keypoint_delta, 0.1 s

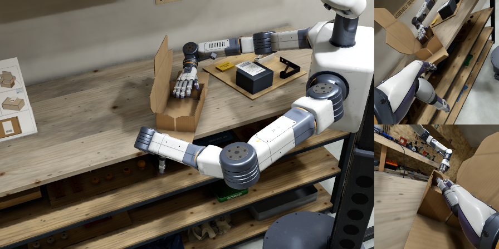R -10 1103 1619, 9 86 -50, -29 -46 -84, 29, tips 56 104 75, 27 143 97, 4 153 102, -18 145 97, -40 121 87. L -112 1070 1208, 2 99 11, -15 11 -98, 96, tips 15 12 123, 23 -106 124, 6 -105 125, -10 -40 66, -21 -39 60. Base. Camera 1121, -2 61 79, 100 3 0

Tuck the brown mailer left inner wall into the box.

R499509501508500501504496494t501499500i500500500m500500500r500499501l500502498 L501485509504507527503483523t500500500i500500500m501497499r500500500l500500500
